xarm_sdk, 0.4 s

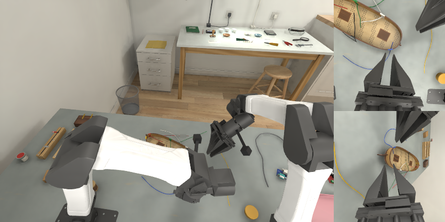R 306 -104 99, -30 69 -66, -3 68 73, 20. L 237 -35 91, 47 3 -88, -16 -98 -11, 18. Camera -78 11 651, 73 10 -68, 14 -99 0
right.set_servo_cartesian([305.5, -104.4, 99.5, 132.0, -10.4, -165.9])
right.set_gripper_position(225)
left.set_servo_cartesian([236.9, -35.1, 91.1, -172.7, -26.9, -12.3])
left.set_gripper_position(204)

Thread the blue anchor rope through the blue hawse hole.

right.set_servo_cartesian([266.7, -127.2, 81.4, 145.9, -11.6, -171.4])
left.set_servo_cartesian([256.1, -36.8, 96.0, -180.3, -19.2, -0.6])
